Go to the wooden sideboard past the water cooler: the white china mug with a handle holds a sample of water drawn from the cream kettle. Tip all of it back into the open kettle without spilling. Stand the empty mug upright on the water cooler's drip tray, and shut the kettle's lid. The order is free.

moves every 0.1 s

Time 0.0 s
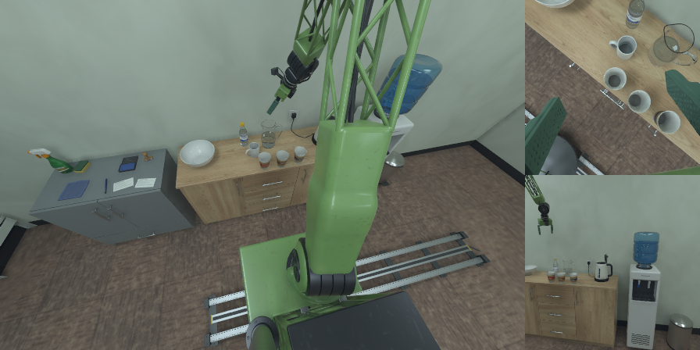C554 R515624447463588530542487590104e540481352

hold
R498502502
R496505505501499499500
R492510511503497497500
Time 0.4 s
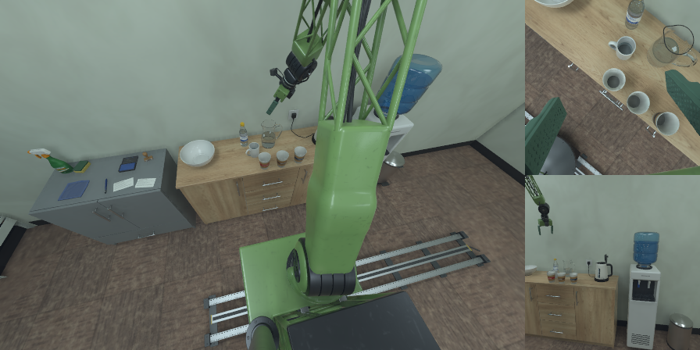C554 R514626448464588531541485590104e539481353

R487516517504495495500
R481525523505493493500
R475533528507491491500
R472538529508490490500
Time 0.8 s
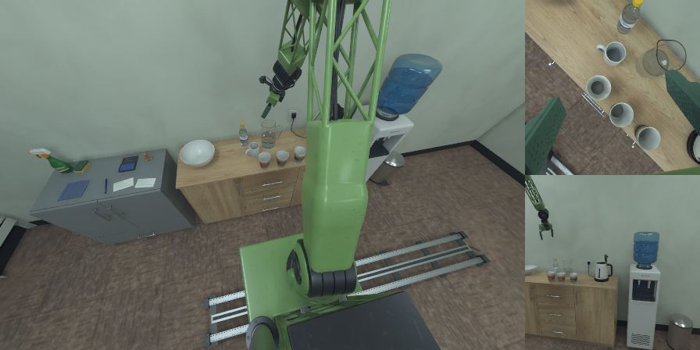C554 R505637459470589535528474592104e533488364

R470540528508489489500
R470542526507489488500
R470543524506489487500
R470544522506489486500
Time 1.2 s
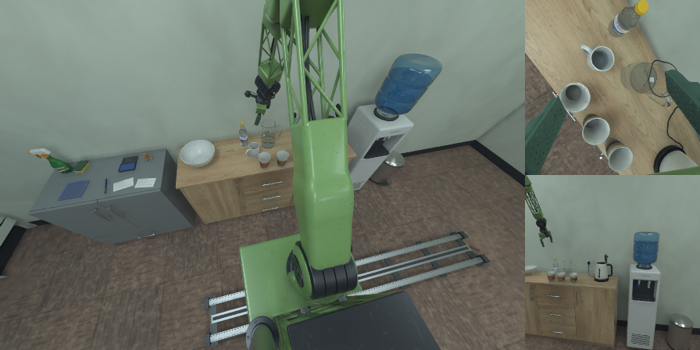C554 R492656470480590539506462592104e520501380

R470546519506488485500
R471547516505488484500
R472548513504488484500
R473549510503488483500
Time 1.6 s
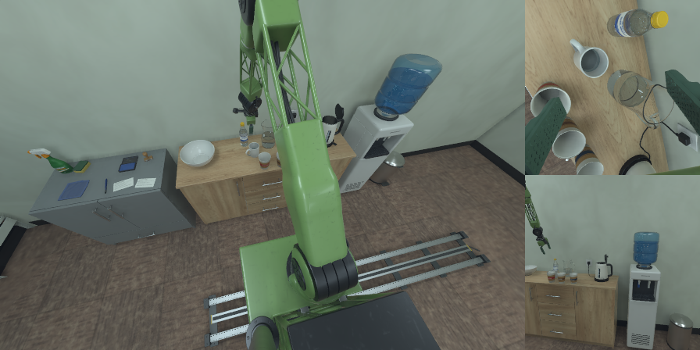C554 R481674475492590543483457589104e503517393

R474550508502489482500
R476551504502488481500
R479552501501488481500
R481553497500488480500
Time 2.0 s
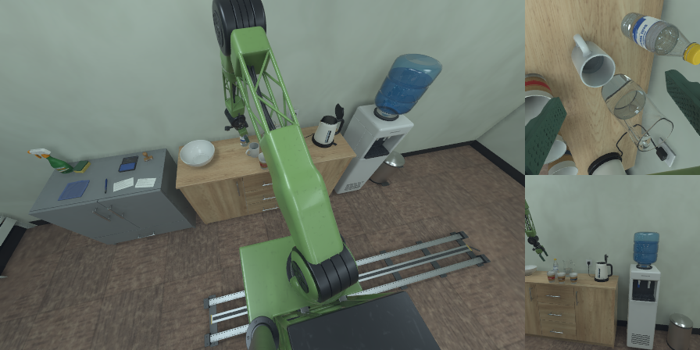C554 R470700477512589545453465581104e485537402

R484554494499488479500
R488552491498488478500
R493549491497489479500
R497542490496491482500
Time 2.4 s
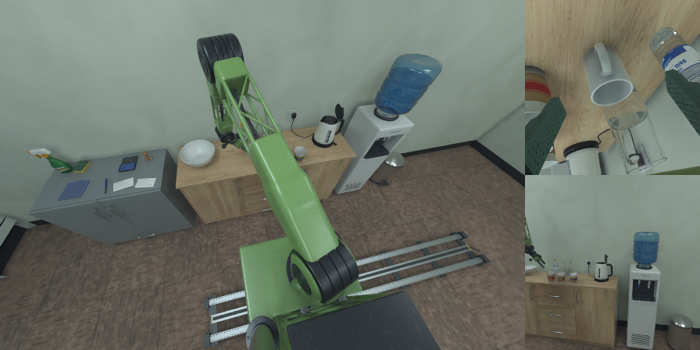C554 R466722474531584545432487572104e468559408

R500533491497494485500
R502523493498496489500
R502515496498497493500
R501507498
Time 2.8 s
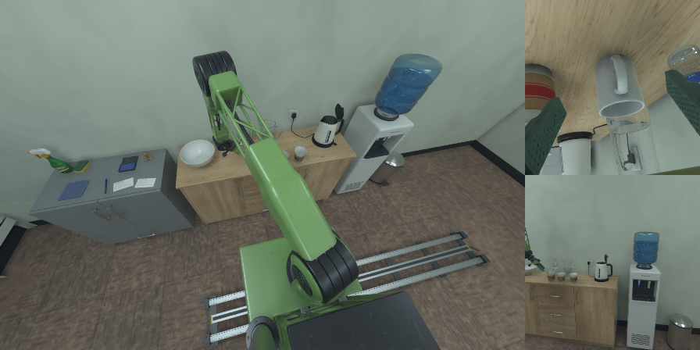C554 R466731471541580544427500568104e460571409

R500502499500500499500
hold
hold
hold
R503502502
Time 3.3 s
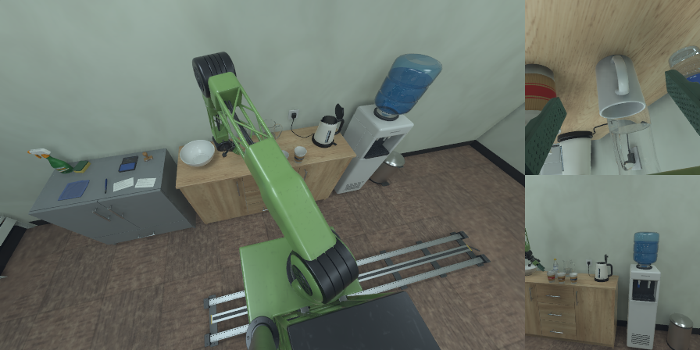C554 R466731471541580544427500568104e460572410

R506506506501499499500
R512511511502499498500
R516515516502499498500
R521519521503499497500
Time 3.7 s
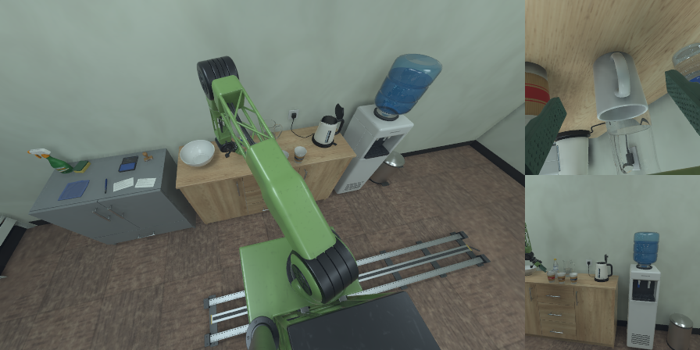C554 R471736475542578546426500567104e462577413

R524521523503499497500
R521520521503499497500
R518515518503500498500
R516513516503500498500
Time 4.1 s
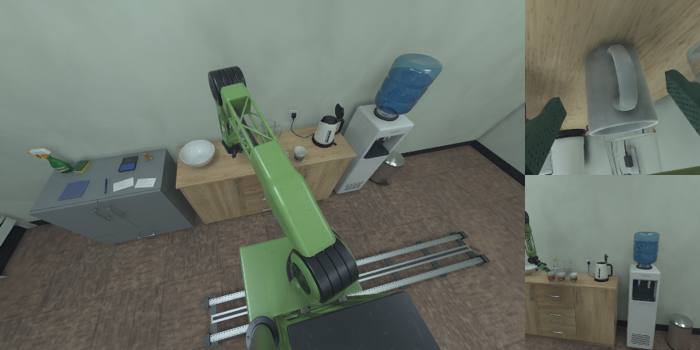C554 R480744484545574550426500567104e468587420

R515512517
R515512516502500499500
R514510516502500499500
R510509512
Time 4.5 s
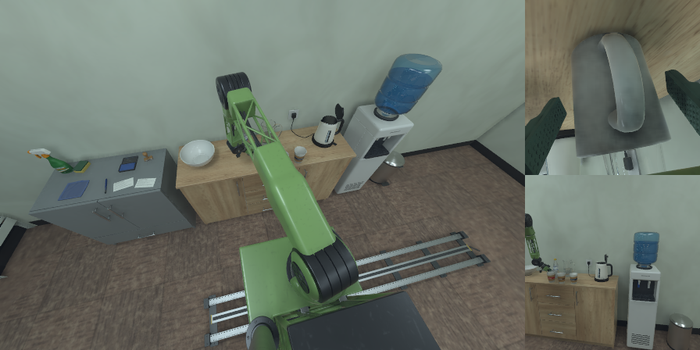C554 R486749491547572552426500567104e472594424

R507506508501500499500
R504502504
hold
hold
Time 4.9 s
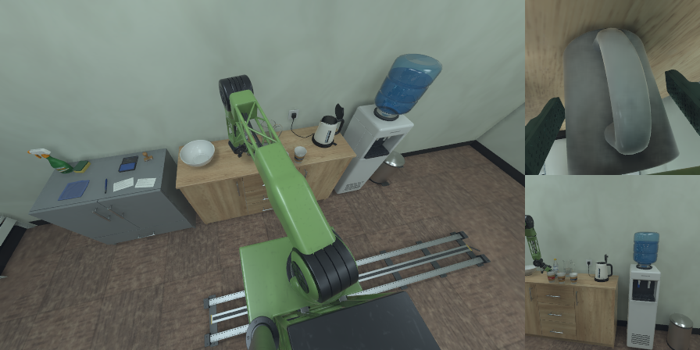C554 R488750494547571552426500567104e474597425

R500500500500500500460
hold
hold
hold
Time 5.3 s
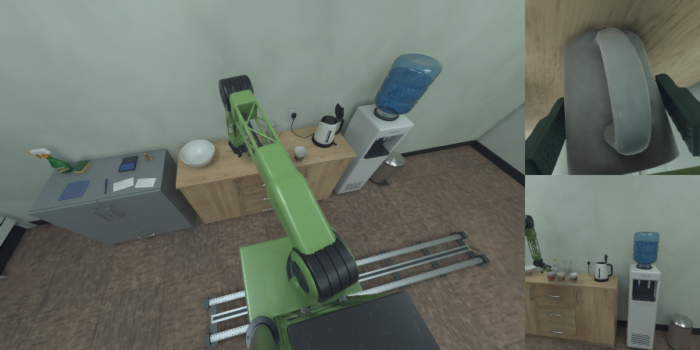C554 R488750494547571552426500567084e474597425

hold
hold
hold
hold
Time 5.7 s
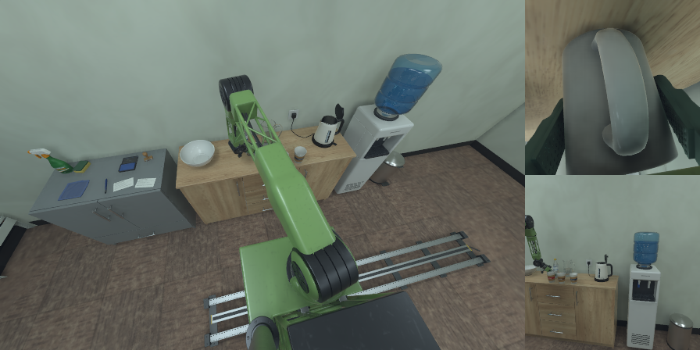C554 R488750494547571552426500567078e474597425

R500496499
R500491499
R499482500
R499474499
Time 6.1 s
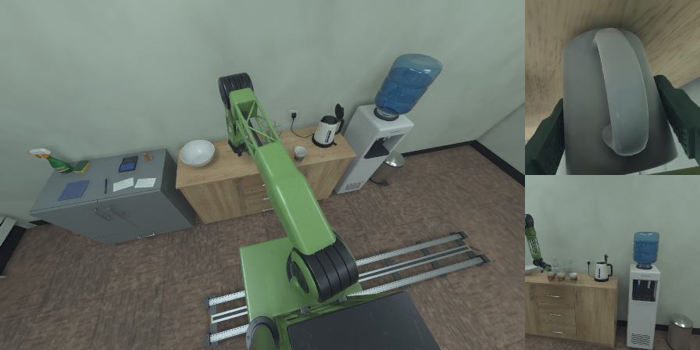C554 R488748493547571552426500567078e474593424

R498464498
R497457499500499500500
R495453501500497500500
R492452504500494500500
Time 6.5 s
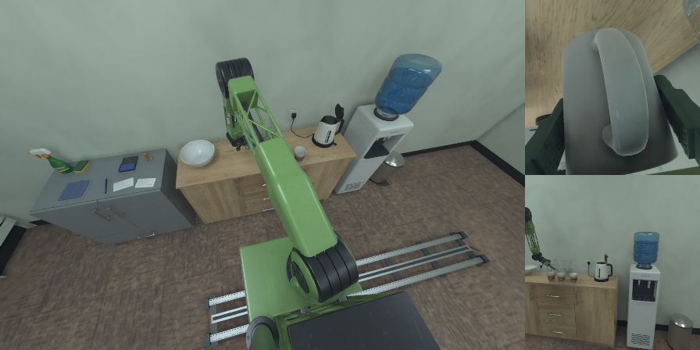C554 R487730493546571553424500565078e475578420

R487451507500490499500
R482451511500487499500
R479453513500484500500
R478456514500482501500
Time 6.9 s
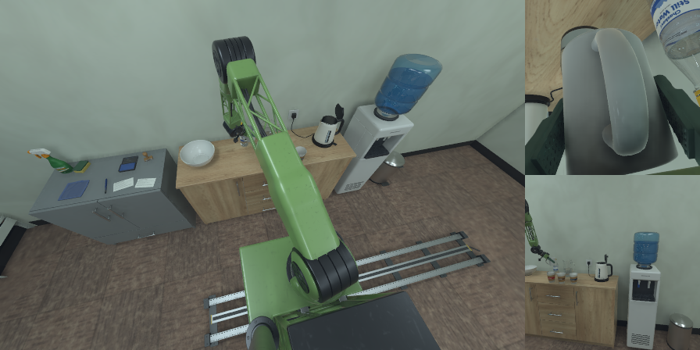C554 R480709498536571561413501550078e478560413

R479460513501483500500
R481464511501485500500
R484470510500487500500
R488476508500489500500
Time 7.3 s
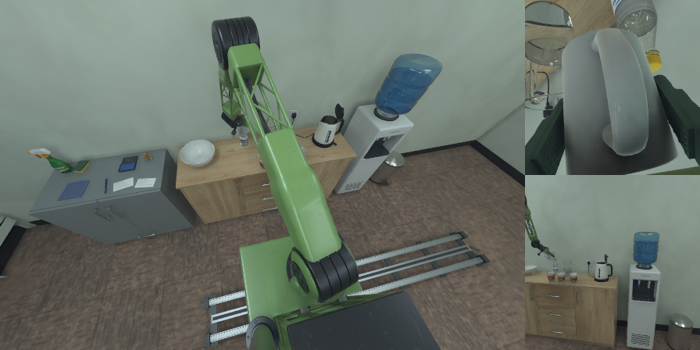C554 R471694503520571568404500529078e481548408

R491484505500493500500
R494491503500496500500
R497495501
R500497500
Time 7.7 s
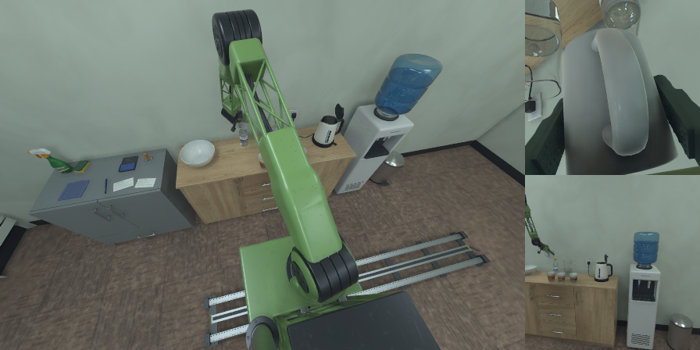C554 R469689504515571569402500521078e482545407

hold
hold
B500499499
B500492491
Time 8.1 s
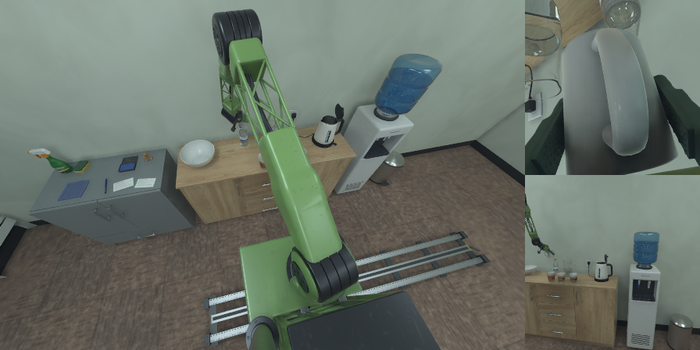C554 R469689504515571569402500521078e483545407

B500480477
B500465462
B501453449
B504446442
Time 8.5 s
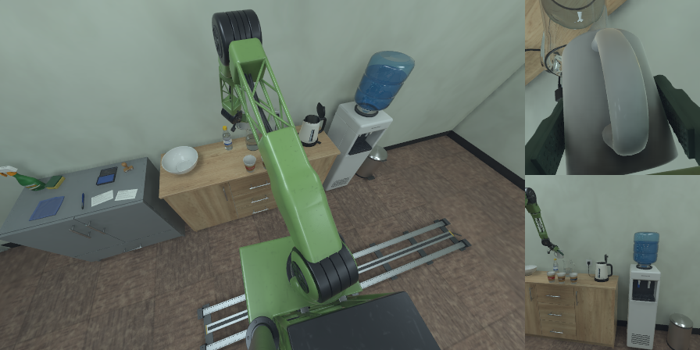C554 R469689504516571569402501522078e483545407

B506445439
B508448442
B509455449
B508466461
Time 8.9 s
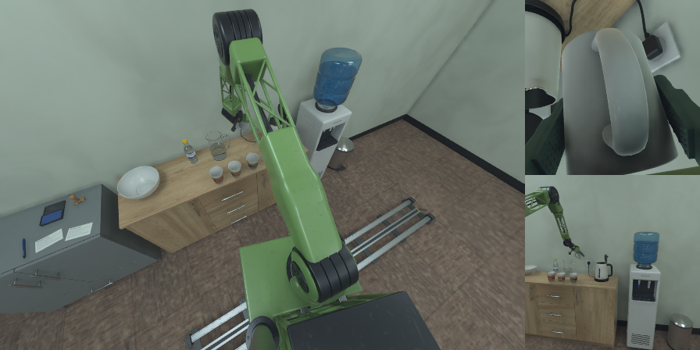C554 R469689504515571569402500521078e482545406

B506480476
hold
hold
hold
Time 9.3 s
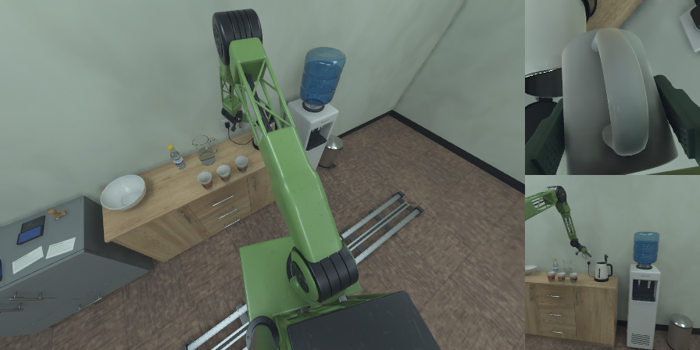C554 R469689504515571569402500521078e483545407

hold
hold
hold
hold
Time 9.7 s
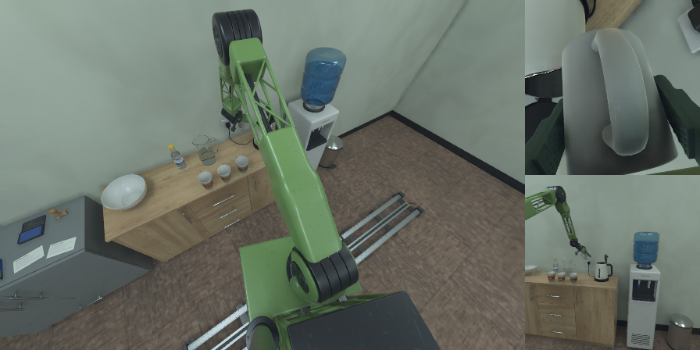C554 R469689504515571569402500522078e483545407

R503499503500501501500
R506500507500502503500
R511501513500503506500
R515501520501505508500
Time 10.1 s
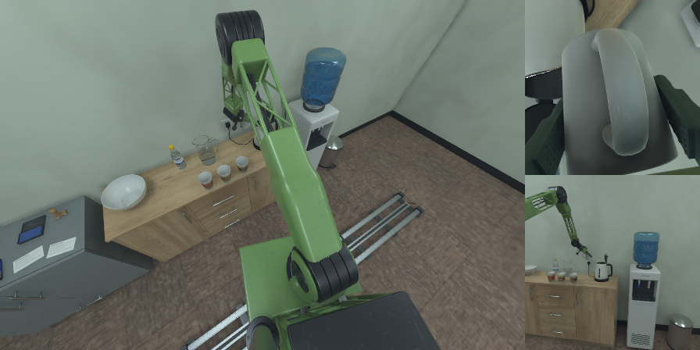C554 R471690507514572568403496524078e485546408

R520501527501507511500
R523502531501508514500
R525502533501508515500
R522502530501508516500
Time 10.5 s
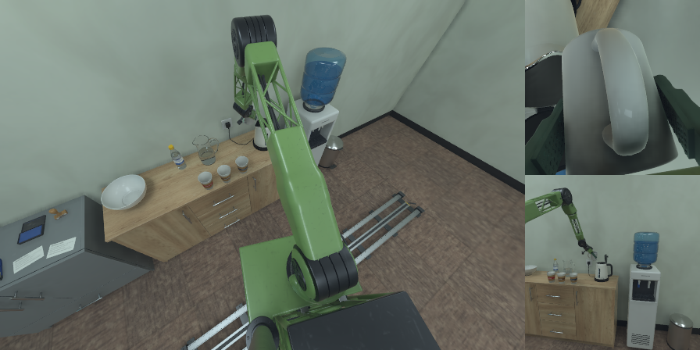C554 R479691519509573568408480534078e496550414

R513500521502505515500
R505499511502503513500
R500499505502501512500
R499501503502501512500
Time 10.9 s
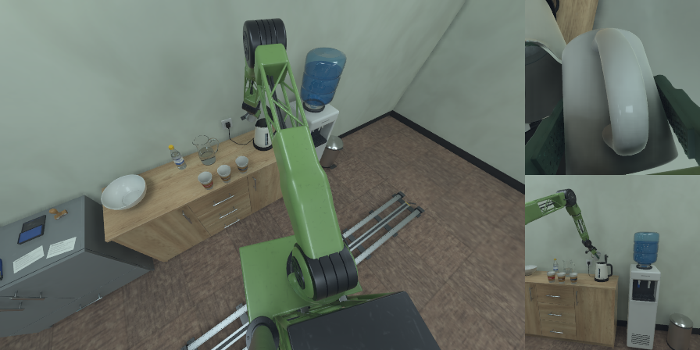C554 R484691527497572570418459539078e503552418

R499503501501500511500
R497503500501500511500
R496502500502500512500
R496503500503500513500
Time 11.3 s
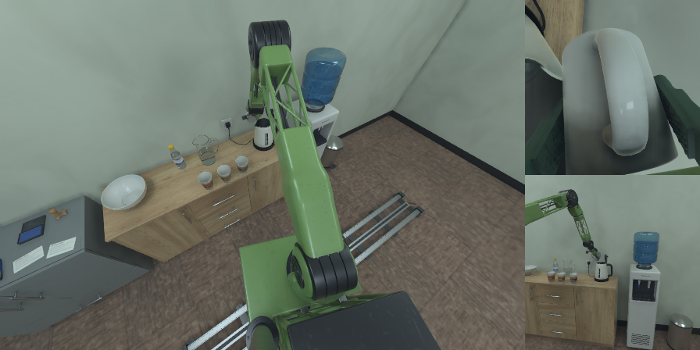C554 R483693527486569571426445539078e507553419

R497503500502500514500
R498502499502499513500
R498499499502499512500
R498497500502500511500
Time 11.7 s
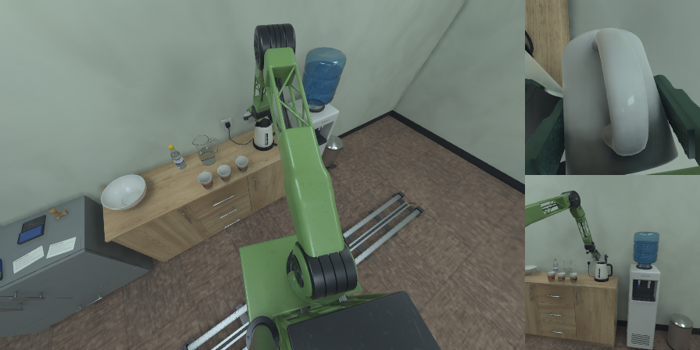C554 R482694527473562573438430536078e511556422

R499497501502500511500
R500497500502500511500
R500497499502500511500
R499497499502500511500
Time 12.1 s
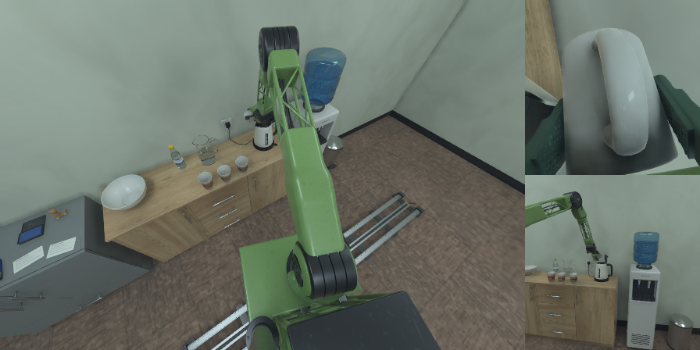C554 R481693528463555575450420534078e515558423

R500498500502500511500
R501498500502500511500
R501497500502500511500
R501497500502500511500
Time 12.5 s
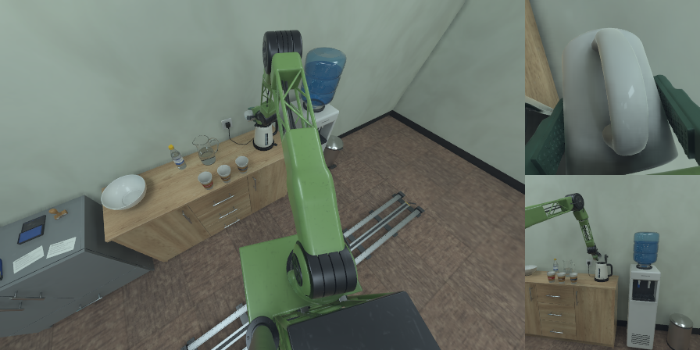C554 R481692528455546576464412532078e518561425

R501497500502500511500
R501497499502500511500
R502497499502500511500
R502497500502500511500
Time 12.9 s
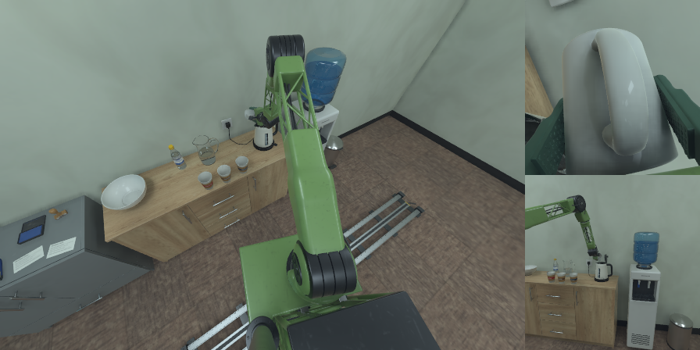C554 R482691527448537577479407530078e521564428

R502497500502500511500
R502497500502499511500
R503498499502499511500
R503498499502500512500
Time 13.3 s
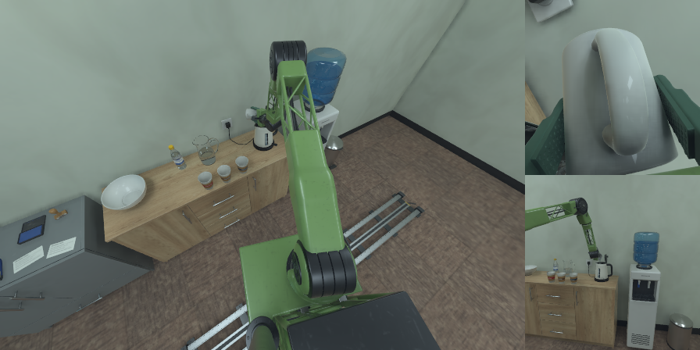C554 R483691527443526578494404527078e524569430

R503497500502500512500
R504496500502500511500
R505496499502500512500
R505495498502500514500
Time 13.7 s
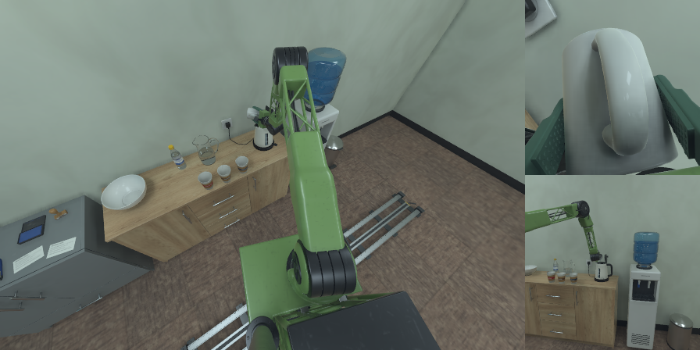C554 R484689527439513578511404525078e527575432

R505493499503500516500
R506491499503500516500
R506492499503500515500
R506492499503500513500
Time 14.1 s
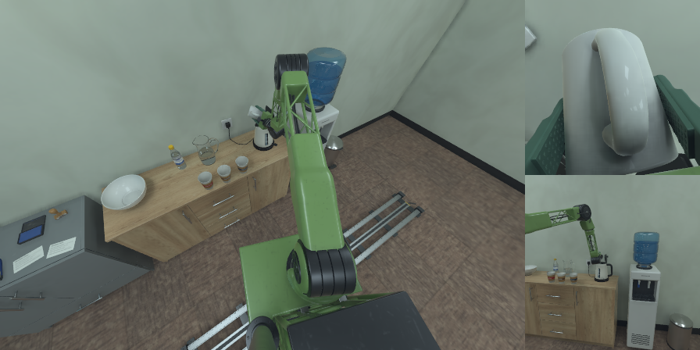C554 R487686527438496579533408521078e529581435

R505493500502500511500
R503495500501500507500
R502497500501500504500
hold
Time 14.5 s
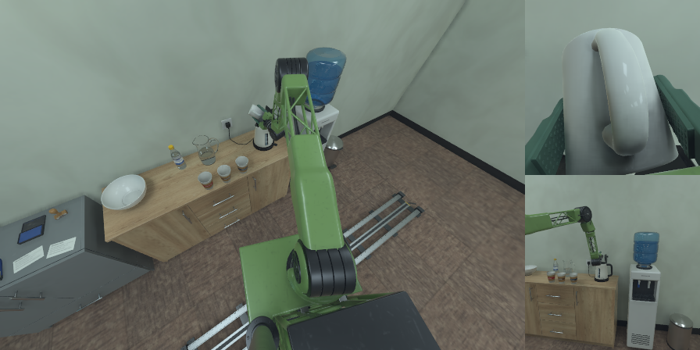C554 R488684527439487578544412519078e530584436

hold
hold
hold
hold
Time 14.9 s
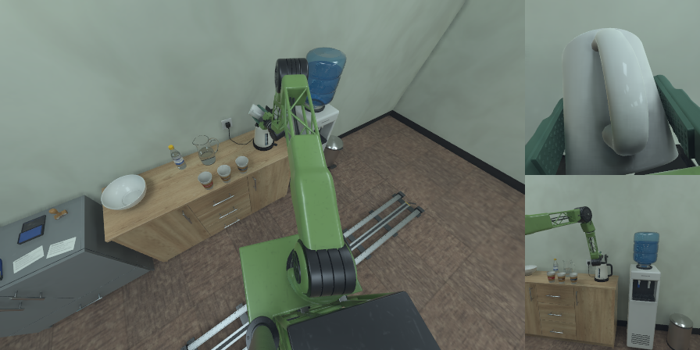C554 R488684527439487578544412519078e530584436

R499499499499500499500
R498499498499500497500
R497500496499500493500
R497501495498500489500
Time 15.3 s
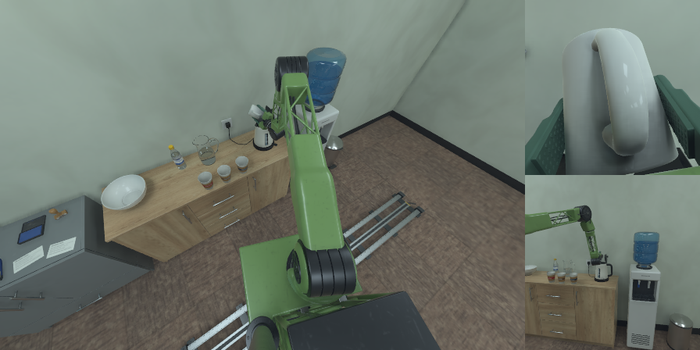C554 R488684526439490578541411520078e530582435

R496501493497500485500
R494500492497500481500
R493501490496500477500
R494501488497500475500
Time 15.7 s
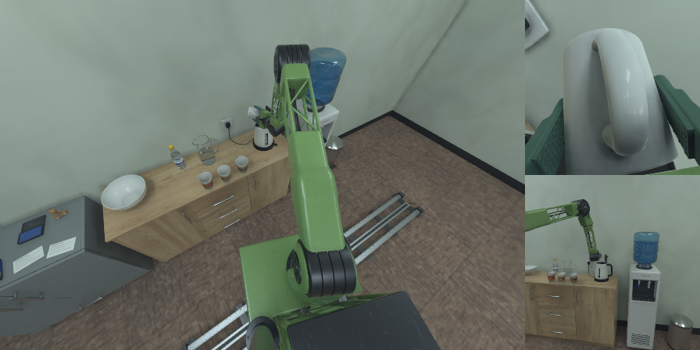C554 R485685522439512579513404524078e528570430

R500502482499498474500
R507504478501496473500
R515504474505494475500
R521505471508491476500
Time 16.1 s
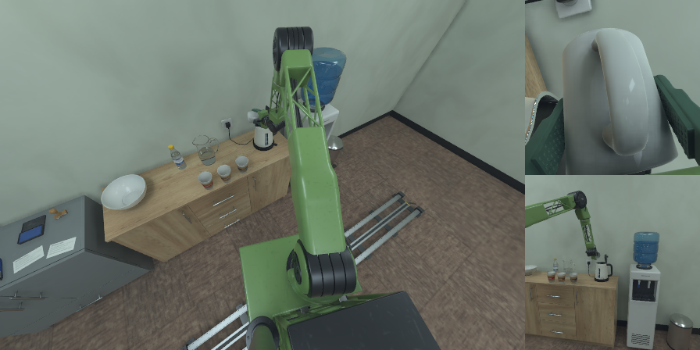C554 R488686513444533576473406521078e527557425

R524508470510489477500
R524508469510489477500
R524507469510489477500
R523507470510489477500
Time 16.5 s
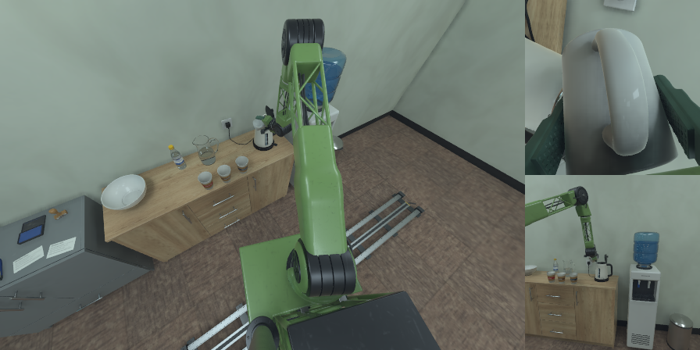C554 R498690500446542573440420501078e534552423

R524508470511489478500
R524509471511489478500
R523513475510488478500
R522519480509487478500
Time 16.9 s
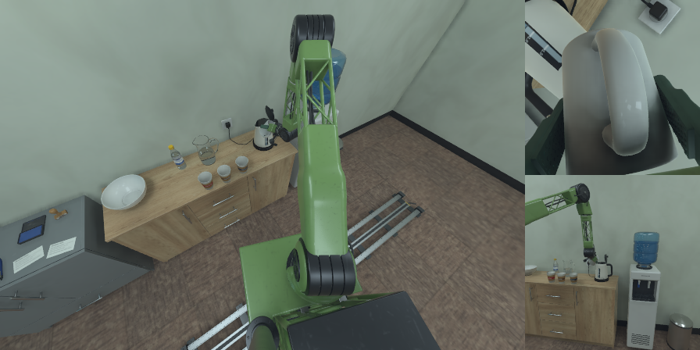C554 R509694488449548571419446478078e541550422

R520530489507485479500
R516539498506483479500
R513549507504482480500
R511554512502482482500
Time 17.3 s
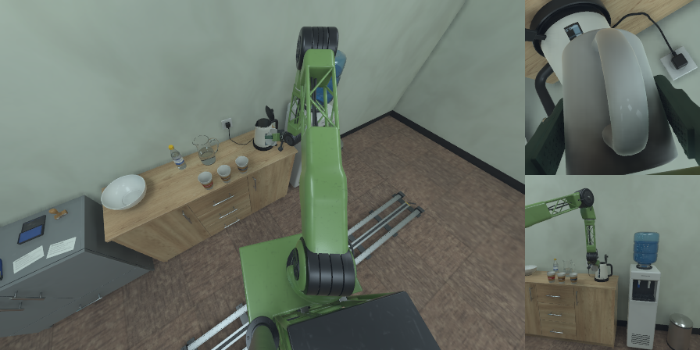C554 R516711486449558563415476453078e548560427

R509552514502483484500
R507546514501485486500
R506537512501488488500
R505529509501490491500
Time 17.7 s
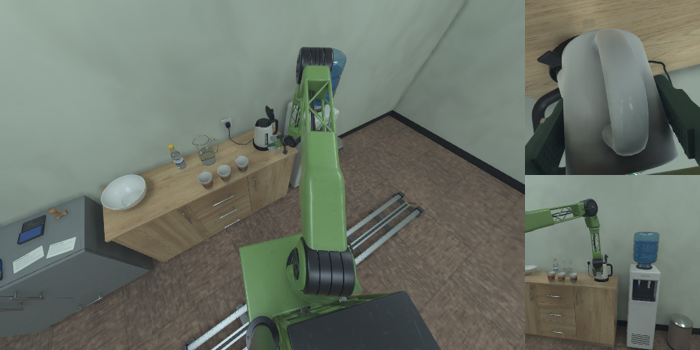C554 R519732492449568552425495434078e550576433

R504519506501493494500
R503511503500497497500
R501504501500499499500
hold
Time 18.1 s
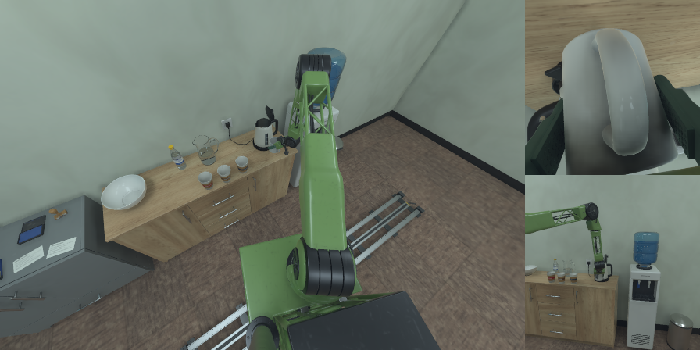C554 R520738494449571549430500429078e551581435

hold
hold
hold
hold
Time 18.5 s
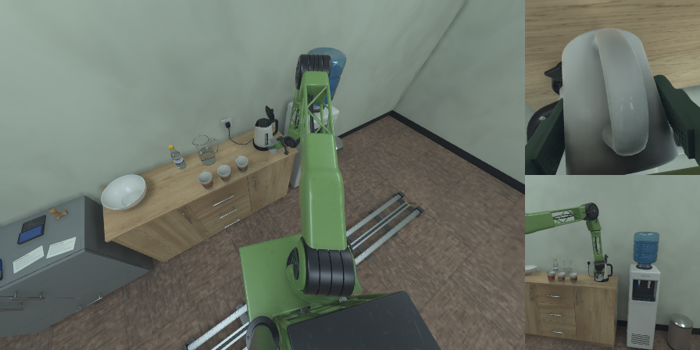C554 R520738494449571549430500429078e551581435

hold
hold
B501497498
B504488491
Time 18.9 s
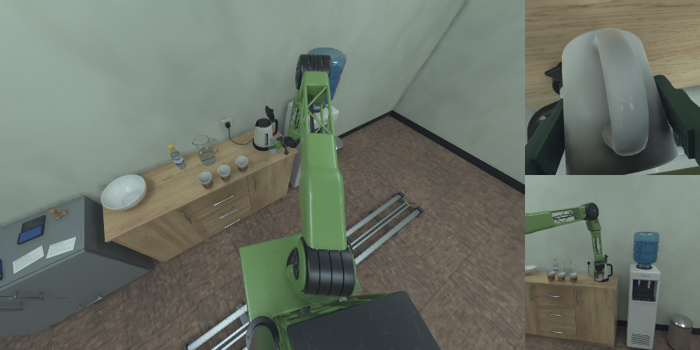C554 R520738494449571549430500429078e551581435

R500499500 B508475482
B513462472
B518452465
B521446461
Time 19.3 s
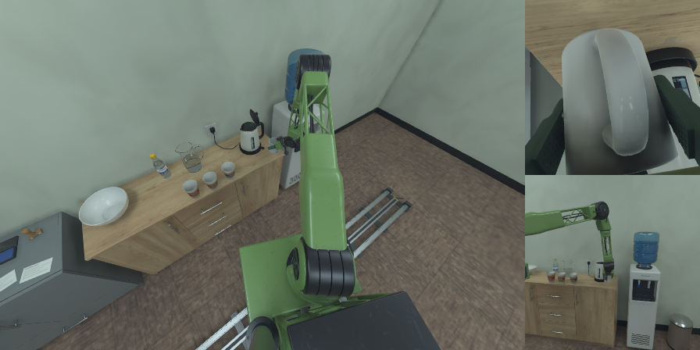C554 R520738494449571549430500429078e551581435

B523444459
B525446459
R500499500500500499500 B525450462
B522458467
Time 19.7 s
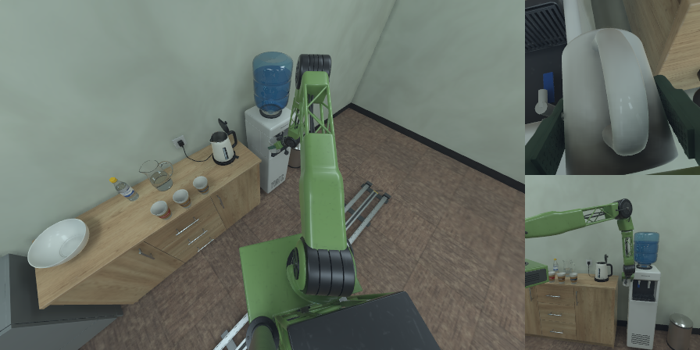C554 R520738493449571549430500428078e550580434

B518468474
B513480483
B506491493
hold
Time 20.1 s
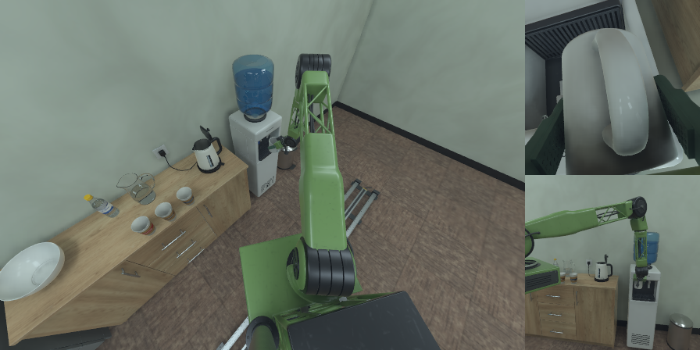C554 R520738493450571549430500428078e550580434

hold
hold
hold
hold
